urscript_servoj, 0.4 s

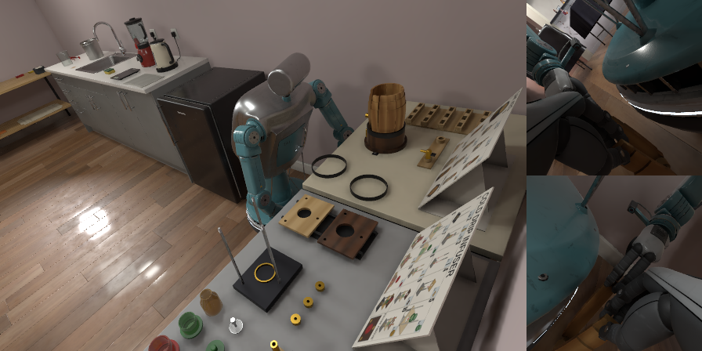R joints 37 18 -90 55 16 9 -4, 290 -20 216, 8 17 -98, 16 97 18, 2, tips 15 38 123, 24 55 126, 6 55 125. L joints 51 20 -116 53 24 20 -8, 288 69 214, 11 -21 -97, 18 96 -19, 3, tips 15 -37 124, 24 -54 125, 6 -55 125. Torso joints 23. Base. Camera 1160 -919 1575, -65 47 -60, 69 69 -21
servoj([0.6392, 0.3082, -1.5718, 0.9645, 0.2864, 0.1551, -0.0749]) # right
rq_move(249) # right
set_thumb([0.015, 0.038, 0.123]) # right
set_index([0.024, 0.055, 0.126]) # right
set_middle([0.006, 0.055, 0.125]) # right
servoj([0.8822, 0.3442, -2.0308, 0.9282, 0.4241, 0.3570, -0.1478]) # left
rq_move(248) # left
set_thumb([0.015, -0.037, 0.124]) # left
set_index([0.024, -0.054, 0.125]) # left
set_middle([0.006, -0.055, 0.125]) # left
set_torso([0.023])
set_base([0.000, 0.000, 0.0000])

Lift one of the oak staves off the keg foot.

servoj([0.6232, 0.3942, -1.5269, 1.1591, 0.2778, 0.0460, -0.0964]) # right
rq_move(255) # right
set_thumb([0.024, 0.086, 0.088]) # right
set_index([0.016, 0.024, 0.107]) # right
set_middle([0.004, 0.030, 0.108]) # right
servoj([0.9169, 0.4356, -2.0032, 1.1182, 0.4199, 0.2708, -0.1722]) # left
rq_move(255) # left
set_thumb([0.023, -0.086, 0.091]) # left
set_index([0.017, -0.026, 0.107]) # left
set_middle([0.004, -0.029, 0.107]) # left
